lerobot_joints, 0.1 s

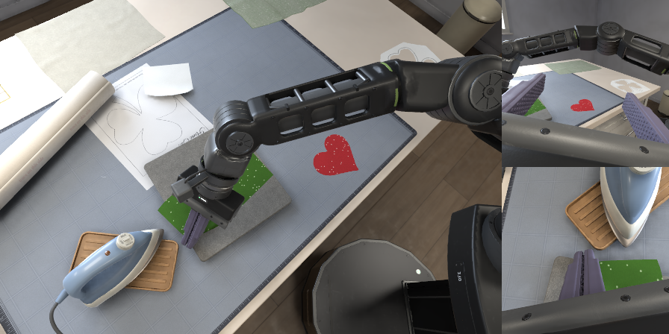R joints 19 62 35 55 -25 55 124, 735 -115 34, 27 48 -84, 87 -49 0, 1. L joints -86 -47 -84 132 26 48 67, 389 50 269, 8 -99 -7, -98 -7 -17, 110. Torso joints 595. Camera 672 -9 637, -7 -41 -91, -99 -5 10
{"right_j1.pos": 18.7, "right_j2.pos": 61.7, "right_j3.pos": 35.2, "right_j4.pos": 54.6, "right_j5.pos": -24.6, "right_j6.pos": 54.7, "right_j7.pos": 123.9, "right_grip.pos": 1, "left_j1.pos": -86.4, "left_j2.pos": -46.6, "left_j3.pos": -84.4, "left_j4.pos": 131.5, "left_j5.pos": 26.2, "left_j6.pos": 48.1, "left_j7.pos": 66.8, "left_grip.pos": 100, "t1.pos": 594.9}

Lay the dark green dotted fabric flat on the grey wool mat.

{"right_j1.pos": 18.5, "right_j2.pos": 61.8, "right_j3.pos": 35.1, "right_j4.pos": 54.6, "right_j5.pos": -24.7, "right_j6.pos": 54.4, "right_j7.pos": 124.0, "right_grip.pos": 0, "left_j1.pos": -86.4, "left_j2.pos": -46.6, "left_j3.pos": -84.5, "left_j4.pos": 131.5, "left_j5.pos": 26.2, "left_j6.pos": 48.1, "left_j7.pos": 66.8, "left_grip.pos": 100, "t1.pos": 594.9}
